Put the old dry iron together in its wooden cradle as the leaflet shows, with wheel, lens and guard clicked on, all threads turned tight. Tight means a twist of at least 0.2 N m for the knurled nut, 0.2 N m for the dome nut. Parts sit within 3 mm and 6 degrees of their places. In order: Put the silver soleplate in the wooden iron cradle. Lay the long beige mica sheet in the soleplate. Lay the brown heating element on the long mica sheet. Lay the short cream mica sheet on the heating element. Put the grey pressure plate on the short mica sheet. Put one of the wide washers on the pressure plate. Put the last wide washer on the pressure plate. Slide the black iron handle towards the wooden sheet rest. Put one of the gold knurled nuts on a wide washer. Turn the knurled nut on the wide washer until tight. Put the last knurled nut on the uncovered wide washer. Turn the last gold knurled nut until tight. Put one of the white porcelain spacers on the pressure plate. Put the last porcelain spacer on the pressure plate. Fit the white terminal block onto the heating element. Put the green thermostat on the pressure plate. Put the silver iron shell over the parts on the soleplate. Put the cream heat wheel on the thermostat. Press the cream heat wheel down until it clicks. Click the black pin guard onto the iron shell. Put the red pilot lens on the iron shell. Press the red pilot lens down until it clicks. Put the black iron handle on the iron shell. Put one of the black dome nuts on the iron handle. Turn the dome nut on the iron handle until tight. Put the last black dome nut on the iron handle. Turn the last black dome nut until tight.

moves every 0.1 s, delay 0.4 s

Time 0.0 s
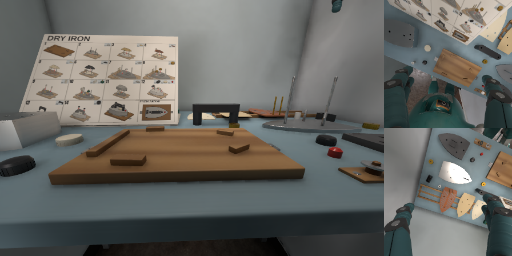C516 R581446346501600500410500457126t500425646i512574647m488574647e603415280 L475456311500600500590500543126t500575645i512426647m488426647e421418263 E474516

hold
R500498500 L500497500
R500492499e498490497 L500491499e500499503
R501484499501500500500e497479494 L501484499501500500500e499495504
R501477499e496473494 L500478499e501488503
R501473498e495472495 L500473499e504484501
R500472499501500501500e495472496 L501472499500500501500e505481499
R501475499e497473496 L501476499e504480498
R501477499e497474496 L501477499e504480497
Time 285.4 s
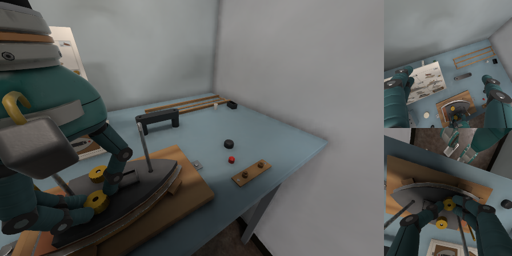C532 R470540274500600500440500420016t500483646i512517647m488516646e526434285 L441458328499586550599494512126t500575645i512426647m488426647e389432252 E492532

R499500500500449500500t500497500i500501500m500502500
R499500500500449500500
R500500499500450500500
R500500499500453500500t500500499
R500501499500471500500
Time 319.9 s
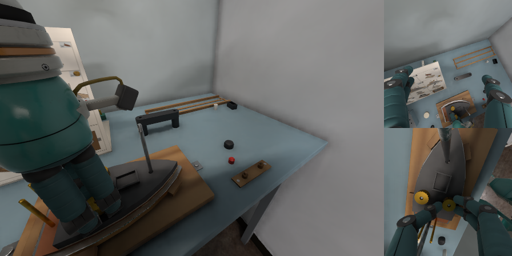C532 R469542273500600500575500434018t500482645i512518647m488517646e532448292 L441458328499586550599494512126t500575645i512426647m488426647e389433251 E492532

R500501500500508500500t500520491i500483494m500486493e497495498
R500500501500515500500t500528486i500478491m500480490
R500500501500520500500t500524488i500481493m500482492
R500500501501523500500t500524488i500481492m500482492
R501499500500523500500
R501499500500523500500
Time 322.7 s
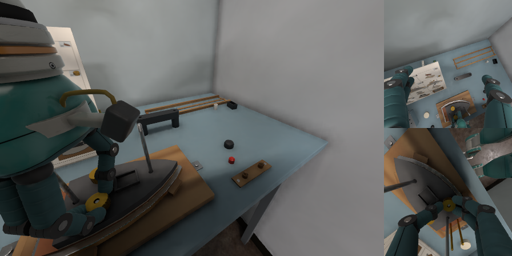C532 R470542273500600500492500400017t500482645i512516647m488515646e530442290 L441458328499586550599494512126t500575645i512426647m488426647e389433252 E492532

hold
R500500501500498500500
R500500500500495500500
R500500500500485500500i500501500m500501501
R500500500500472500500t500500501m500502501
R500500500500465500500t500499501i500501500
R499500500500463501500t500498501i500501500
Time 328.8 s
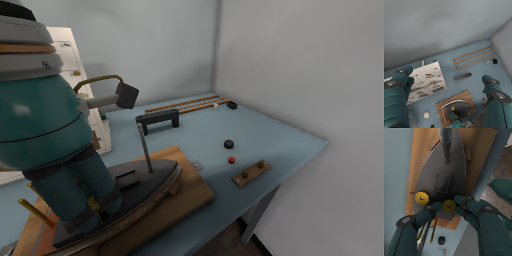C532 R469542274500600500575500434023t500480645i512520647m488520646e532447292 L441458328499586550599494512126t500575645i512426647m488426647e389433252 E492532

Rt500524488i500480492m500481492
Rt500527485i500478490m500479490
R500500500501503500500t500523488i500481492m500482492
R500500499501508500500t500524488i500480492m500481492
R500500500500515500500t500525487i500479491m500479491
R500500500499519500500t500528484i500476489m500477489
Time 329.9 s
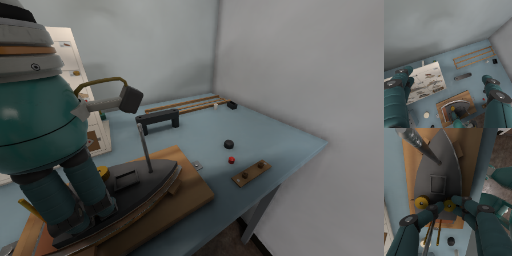C532 R469542274500600500558500419012t500485645i512514646m488515646e531446291 L441458328499586550599494512126t500575645i512426647m488426647e389433252 E492532

Rt500499500i500499500m500499500
Rt500498500i500501500m500501500
Rt500498500i500503500m500502500
Rt500498500i500504500m500503500
R499500499t500493500i500509500m500508500
Rt500491500i500509500m500508500
Rt500494500m500506500
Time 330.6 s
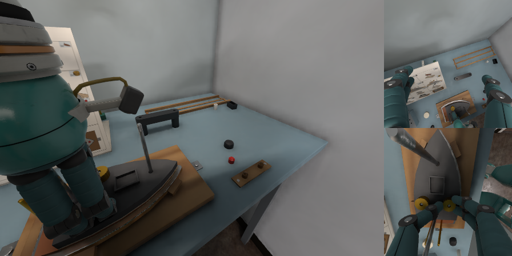C532 R470542274500600500558500418017t500482645i512515647m488517647e531446291 L441458328499586550599494512126t500575645i512426647m488426647e389433252 E492532

Ri500503500m500502500
hold
Ri500499500
hold
R500495500
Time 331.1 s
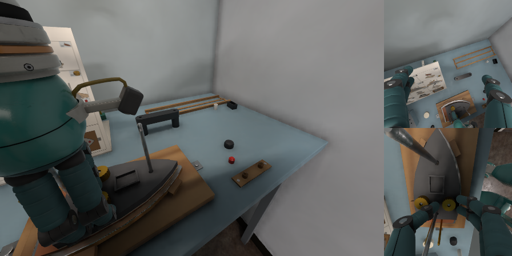C532 R469542273500600500557500418034t500474645i512525647m488525647e531446291 L441458328499586550599494512126t500575645i512426647m488426647e389433252 E492532

R500488500
R500483500
R500482501
R500486501
hold
hold
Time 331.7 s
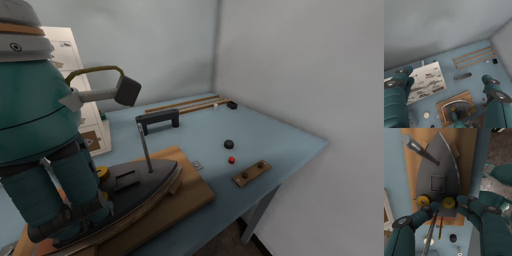C532 R469537273500600501557501418033t500474645i512525647m488525647e532443291 L441458328499586550599494512126t500575645i512426647m488426647e389433252 E492532

hold
R500493500t500502499i500498499m500497499
R500483500t500512497i500491498m500490498
R500469500t500504499i500497499m500496499
R499459500t500513496i500490497m500490497
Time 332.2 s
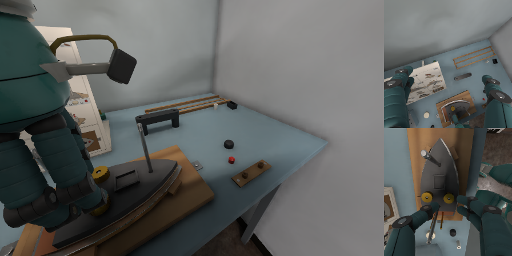C532 R469534274500600501557500418033t500474645i512525647m488525647e533441291 L441458328499586550599494512126t500575645i512426647m488426647e389433252 E492532

R496458499500501500500t500496502i500502501m500503501
R492466497499502500500
R485483495499504500500i500505502
R478499492500506500500
R470516489500509500500
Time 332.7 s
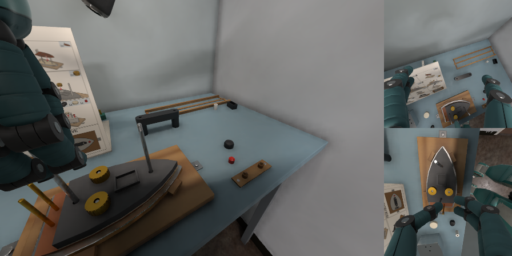C532 R469517273500600501557501418015t500484643i512517644m488516645e537432288 L441458328499586550599494512126t500575645i512426647m488426647e389433252 E492532

R465527487500512500500
R464532486500514500500
R464533486501515500500
R464533486501515500500
R464533486500515501500
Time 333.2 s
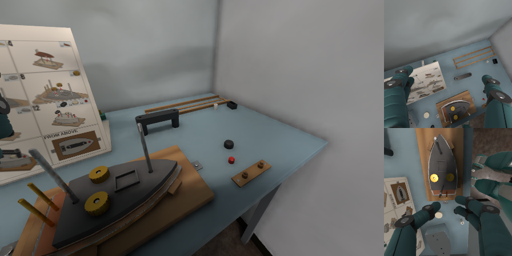C532 R456519268500600500545500411027t500477645i512521646m488521647e524435284 L441458328499586550599494512126t500575645i512426647m488426647e389433252 E492532

R468529487500512501500
R473524489500509501500
R481517493500506501500
R489510496500504500500
R495505498
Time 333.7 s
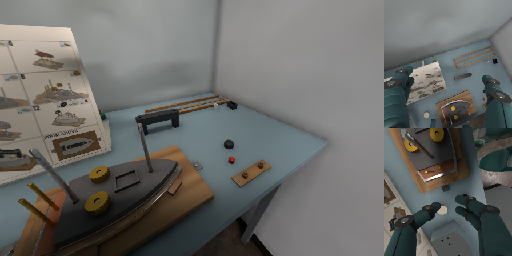C532 R436536261501600500519500402027t500477645i512521646m488521647e504449274 L441458328499586550599494512126t500575645i512426647m488426647e389433252 E492532

hold
hold
hold
B500499504
B501497515
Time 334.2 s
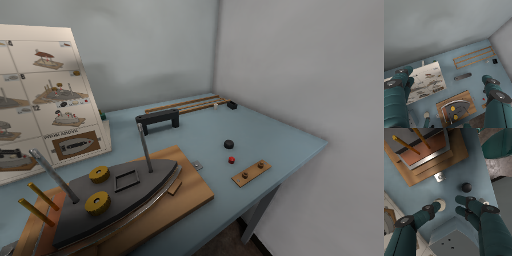C532 R430542259500600500512499401027t500477645i512521646m488521647e498455269 L441458328499586550599494512126t500575645i512426647m488426647e389433252 E492532

B502493531
B503489546
B503486558
B504485565
B505485568
B504485566
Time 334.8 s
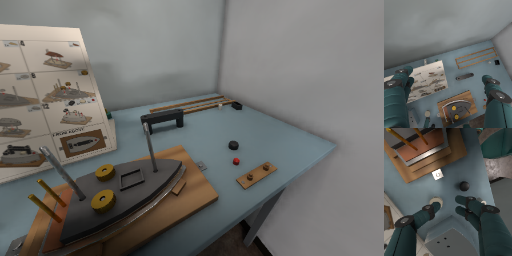C532 R430542259500600500512500401027t500477645i512521646m488521647e498455269 L441458328499586550599494512126t500575645i512426647m488426647e389433249 E492532

B504487559
B503489549
B502492536
B501495521
hold
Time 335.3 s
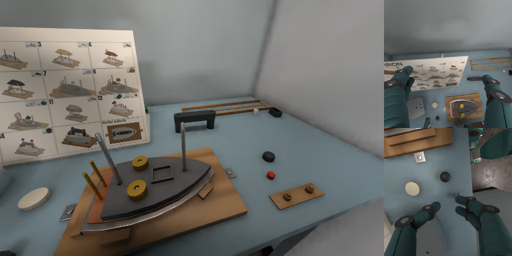C532 R430542259500600500512500401027t500477645i512521646m488521647e497455269 L441458328499586550599494512126t500575645i512426647m488426647e389433249 E492532

hold
hold
hold
hold
R504506502
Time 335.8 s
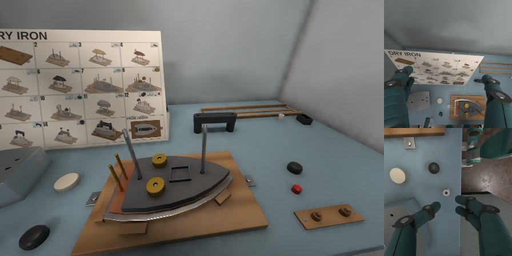C532 R430542259500600500512500401027t500477645i512521646m488521647e498455269 L441458328499586550599494512126t500575645i512426647m488426647e389433252 E492532

R508513504
R508519504
R506521503
R504518501
R501511500
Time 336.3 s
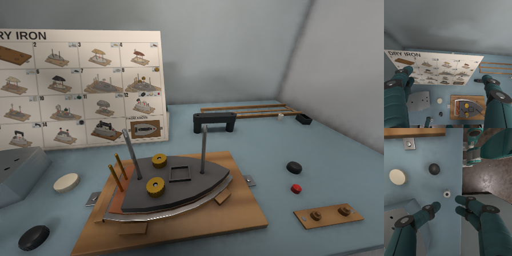C532 R432544259500600500512500401027t500477645i512521646m488521647e499456270 L441458328499586550599494512126t500575645i512426647m488426647e389433252 E492532

R500505500
hold
hold
Rt500504500i500496500m500496500
Rt500505500m500495500
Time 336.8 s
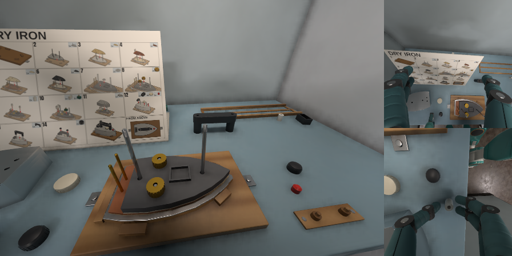C532 R434552260500600500512499401027t500477645i512521646m488521647e499460271 L441458328499586550599494512126t500575645i512426647m488426647e389433252 E492532

Rt500505500i500496500
Rt500505500i500496500m500495500
Rt500505500i500496500m500495500
Rt500505500i500496500m500495500
Rt500505500i500496500m500495500
Rt500505500i500496500m500495500
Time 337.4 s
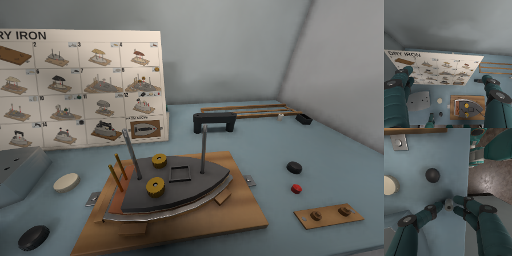C532 R434552260500600500512500401017t500483645i512517646m488517647e499460271 L441458328499586550599494512126t500575645i512426647m488426647e389433252 E492532

Rt500500499i500496500m500499500
Rt500499499i500495500m500500499
Rt500503499i500499500m500497499
Rt500508498i500498499m500494498
Rt500509497
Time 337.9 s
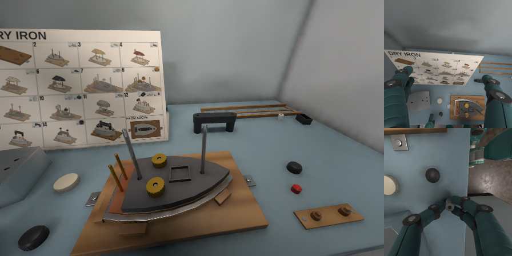C532 R434552260500600500512500401007t500488646i512512647m488512647e499460271 L441458328499586550599494512126t500575645i512426647m488426647e389433252 E492532

Rt500509497i500496498m500493498
Ri500495498
hold
Rm500493497
hold
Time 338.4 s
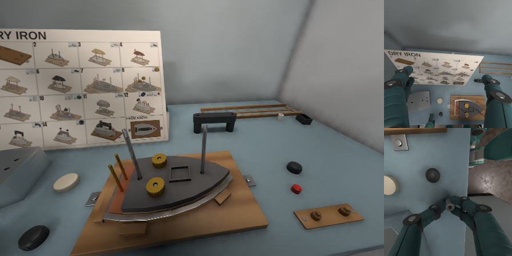C532 R434552260500600500512500401005t500489645i512512647m488512647e499460271 L441458328499586550599494512126t500575645i512426647m488426647e389433252 E492532

R500496500
R501490501
R506483503500499500500
R512478506500497500500
R522472511500494500500
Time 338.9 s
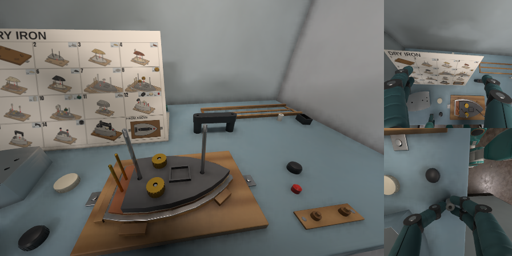C532 R434551260500600500512500401005t500489645i512511647m488511647e499460271 L441458328499586550599494512126t500575645i512426647m488426647e389433252 E492532

R531469515499490500500
R536469518499488500500i500494497
R536470518499487500500t500509496i500493497m500492497
R536470518499487500500t500510496i500492497m500491497
R536470518498487499500
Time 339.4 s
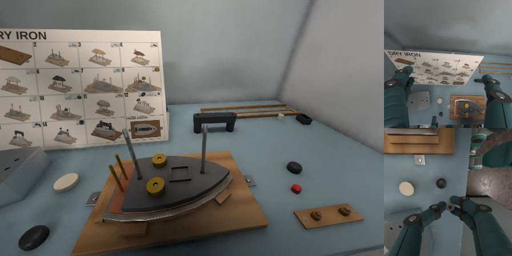C532 R443538265500600500522500402005t500489645i512511647m488511647e509448278 L441458328499586550599494512126t500575645i512426647m488426647e389433252 E492532

R537470518499487499500
R536471518499487499500
R534472517499489499500
R531476515499491499500
R525486512499494499500t500508496i500494497m500492497
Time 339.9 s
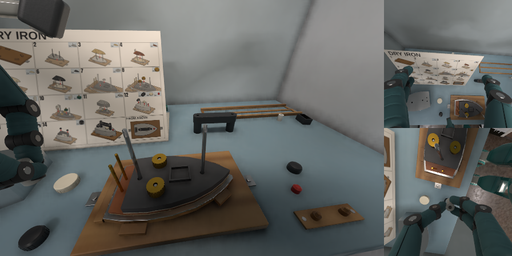C532 R463522275500600498545498411004t500490645i512511646m488511647e532436288 L441458328499586550599494512126t500575645i512426647m488426647e389433252 E492532

R518497509500497500500t500507497m500494497
R510506505500499500500
R503510502500499499500i500495498
R500507500
hold
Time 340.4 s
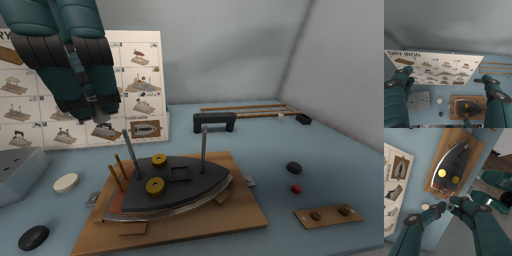C532 R478512282500600497558497418004t500489645i512511646m488511647e549432291 L441458328499586550599494512126t500575645i512426647m488426647e389433252 E492532

R500500500
hold
hold
R499501502
R499502503
R500503503
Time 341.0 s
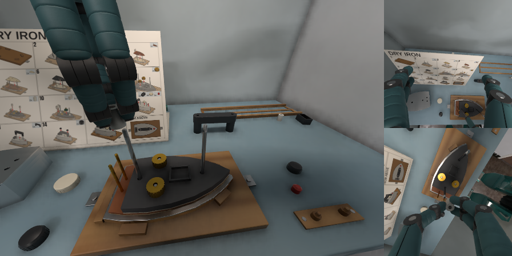C532 R479514282501600497558497419004t500489645i512511646m488511646e549433292 L441458328499586550599494512126t500575645i512426647m488426647e389433252 E492532

R500503503500500501500
R499503503
R499503504
R500503504
R500503503499500500500
R500503502
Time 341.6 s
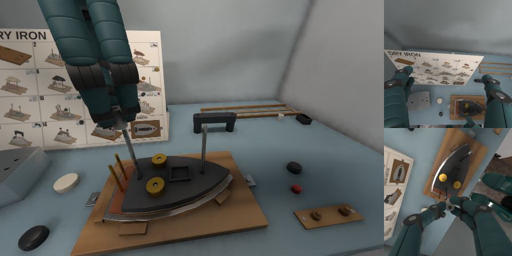C532 R479516284501600497558497419004t500489645i512511646m488511646e549434292 L441458328499586550599494512126t500575645i512426647m488426647e389433252 E492532

R500503501
R499504500
R499504499
R500504500
R501503500
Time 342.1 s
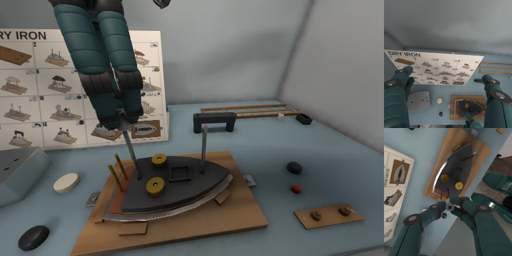C532 R479517285500600496558496419004t500489645i512511646m488511646e549436293 L441458328499586550599494512126t500575645i512426647m488426647e389433252 E492532

R500503500
R500504500
R500504500
R500503500
R500502500
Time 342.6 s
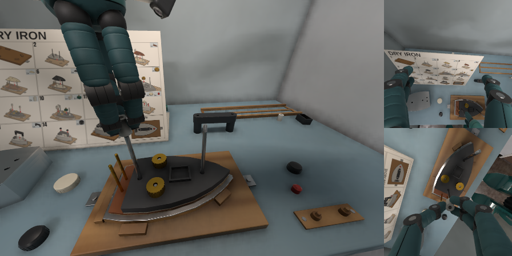C532 R479519285500600496558497419004t500489645i512511646m488511646e549437293 L441458328499586550599494512126t500575645i512426647m488426647e389433252 E492532

hold
hold
R500506500
R500514500
R500526500
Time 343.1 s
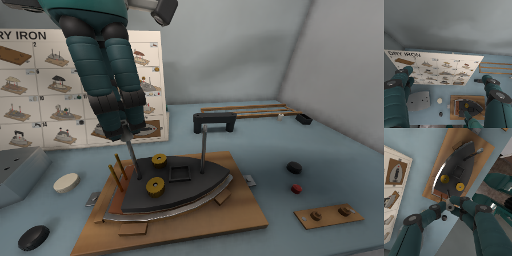C532 R479521285500600496558496419004t500489645i512511646m488511646e548438293 L441458328499586550599494512126t500575645i512426647m488426647e389433252 E492532

R500534500
R500535499e492516503
R501529500
R500520500
R500512500
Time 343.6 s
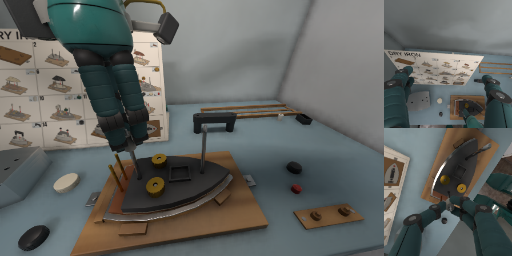C532 R479529285501600496558496419004t500489645i512511646m488511646e546443295 L441458328499586550599494512126t500575645i512426647m488426647e389433252 E492532

R500505500
hold
hold
Rt500504499i500497499m500497499
Rt500501500i500499500m500499500
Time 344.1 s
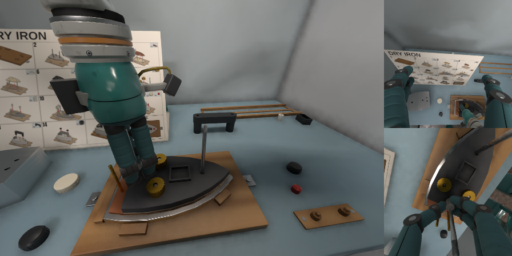C532 R479541285501600496558496419004t500489645i512511646m488511646e544448296 L441458328499586550599494512126t500575645i512426647m488426647e389433252 E492532

Rt500498500i500502500m500501500
Rt500497500i500503500m500503500
Rt500496500i500504500m500504500
Rt500491500i500509500m500508500
Ri500507500
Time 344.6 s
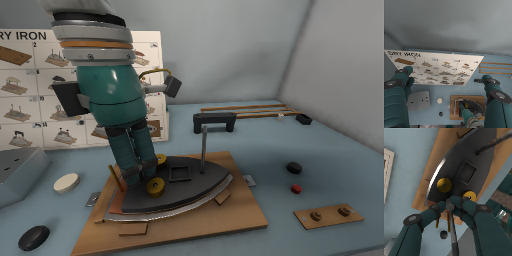C532 R479541285500600496558496419007t500488646i512512646m488512647e544448296 L441458328499586550599494512126t500575645i512426647m488426647e389433252 E492532

hold
hold
Ri500502501
hold
hold
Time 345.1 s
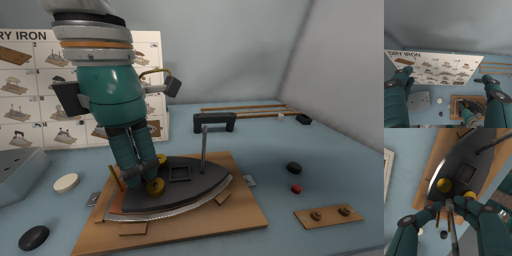C532 R479541285500600496558497419023t500479646i512519646m488520647e544448296 L441458328499586550599494512126t500575645i512426647m488426647e389433252 E492532

R500496500i500502501
R500488500
R500482500
R501482500
R500487500i500500499
R500494500
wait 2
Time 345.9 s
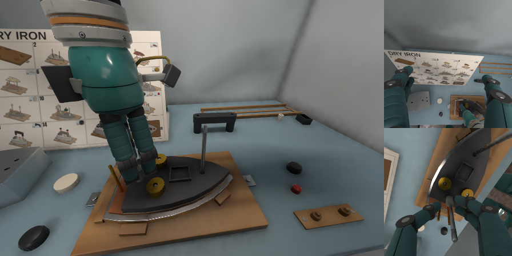C532 R479536285500600496558497419025t500478646i512521647m488521647e546445295 L441458328499586550599494512126t500575645i512426647m488426647e389433252 E492532

hold
R500493500t500499500i500501501m500501500
R501484501
R506477505
R513475510t500499500
R527484519
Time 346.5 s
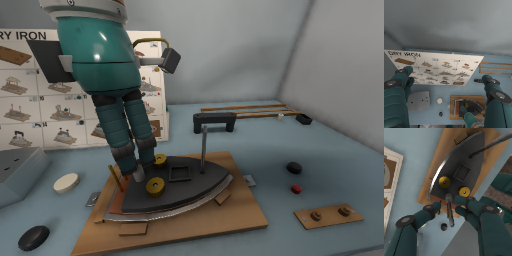C532 R479533285500600496558496419025t500478646i512521646m488521647e546443295 L441458328499586550599494512126t500575645i512426647m488426647e389433252 E492532

R539497528
R546506532500500500500
R548509533
R548510534e541505497
R547510534501501500500
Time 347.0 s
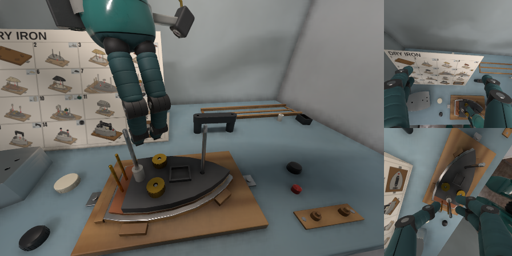C532 R488523292500600496558497419027t500477646i512522647m488522647e560439295 L441458328499586550599494512126t500575645i512426647m488426647e389433252 E492532

R544509531501508500500
R540508528500516499500
R537508526500521499500
R535508524501522499500
R533507524501523500500
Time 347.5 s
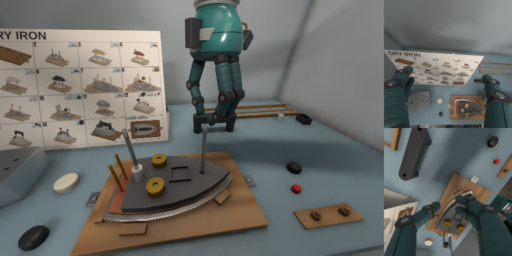C532 R514528310500600497557497418028t500477646i512522647m488522647e582442293 L441458328499586550599494512126t500575645i512426647m488426647e389433252 E492532

R533506524501524500500
R533507523501524499500e513501494
R532506523501524499500
R531506522501524499500
R532507522501524499500
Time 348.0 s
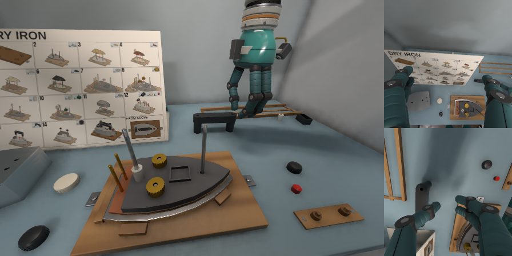C532 R534532323499600497519498402028t500477646i512522647m488522647e594445289 L441458328499586550599494512126t500575645i512426647m488426647e389433252 E492532

R532507523501524500500
R532507523501524500500
R532507522500523499500
R532506523500523499500
R533507524501522499500
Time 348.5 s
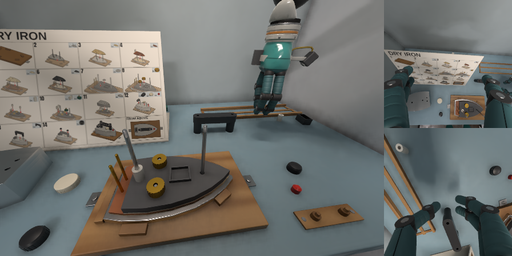C532 R551536336499600499474499404028t500477646i512522647m488522647e600448287 L441458328499586550599494512126t500575645i512426647m488426647e389433252 E492532

R534507524501521499500
R531506521501519499500
R526505519501515499500
R518504514500510500500
R511502508500506500500
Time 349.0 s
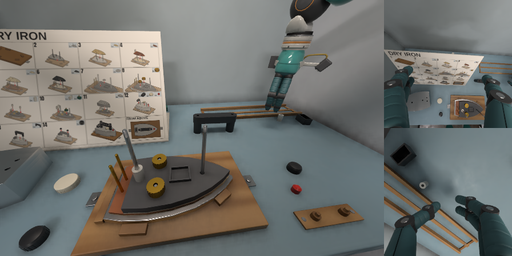C532 R570539348500600500435500424028t500477646i512522647m488522647e601453287 L441458328499586550599494512126t500575645i512426647m488426647e389433251 E492532

R505501503
R502500501
hold
hold
R501507497
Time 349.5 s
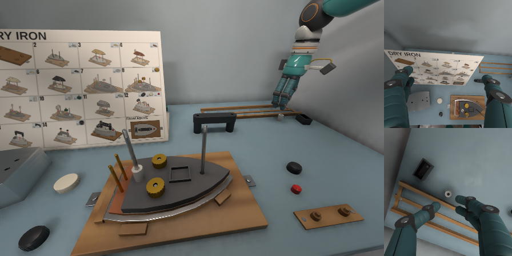C532 R580542356500600500420500440028t500477646i512522647m488522647e600457289 L441458328499586550599494512126t500575645i512426647m488426647e389433251 E492532

R502514495e501501500
R502520494
R501521495
R501516497
R501511499
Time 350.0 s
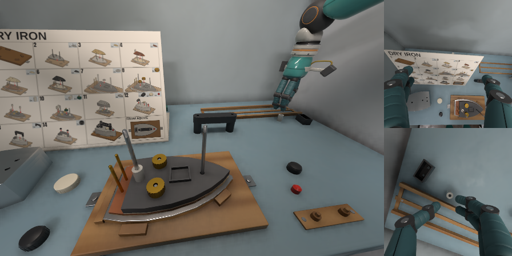C532 R581545355500600500420500440028t500477646i512522647m488522647e600458289 L441458328499586550599494512126t500575645i512426647m488426647e389433252 E492532

hold
hold
hold
Rt500506500i500494500m500494500
hold
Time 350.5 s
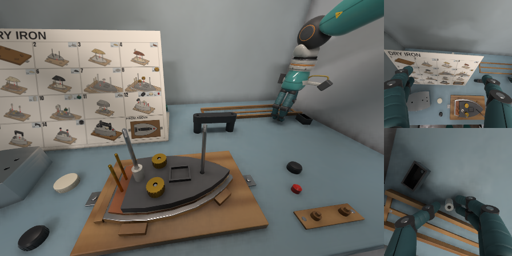C532 R581552354500600500420500440028t500477646i512522647m488522647e600461289 L441458328499586550599494512126t500575645i512426647m488426647e389433252 E492532

Rt500506500i500494500m500494500
Rt500506500i500494500m500494500
Rt500506500i500494500m500494500
Rt500506500i500494500m500494500
Rt500506500i500494500m500494500
Rt500501499i500493499m500499499
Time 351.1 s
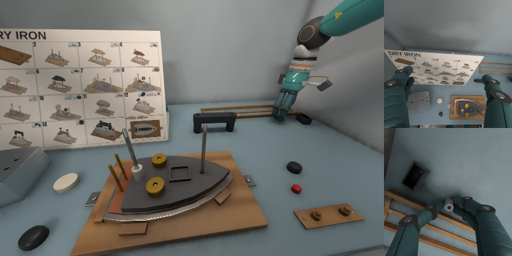C532 R581552354500600500420500440014t500484646i512515647m488515647e600461289 L441458328499586550599494512126t500575645i512426647m488426647e389433252 E492532

Rt500505498i500496498m500496498
R500501500t500509496i500494497m500493497
Rt500511495i500494497m500492497
Rt500509496i500495497m500494497
Ri500494497
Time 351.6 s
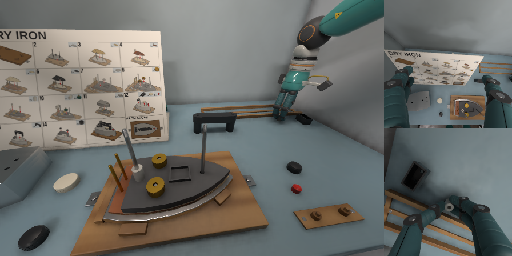C532 R581552354500600500420500440006t500487646i512510648m488511647e600461289 L441458328499586550599494512126t500575645i512426647m488426647e389433252 E492532

hold
Rm500493498
hold
hold
R500495500t500509496i500493497
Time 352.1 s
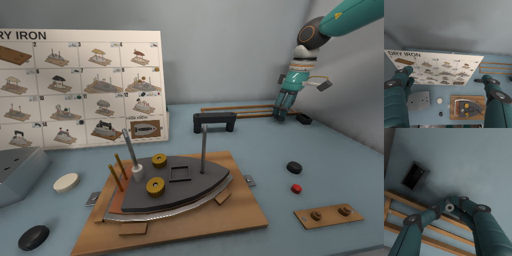C532 R581552354500600500420500440004t500489645i512510647m488511646e600461289 L441458328499586550599494512126t500575645i512426647m488426647e389433252 E492532

R499489499m500492497
R493483494500498500500
R485479487500495500500
R475479478500490500500i500492497
R468480471500486500500
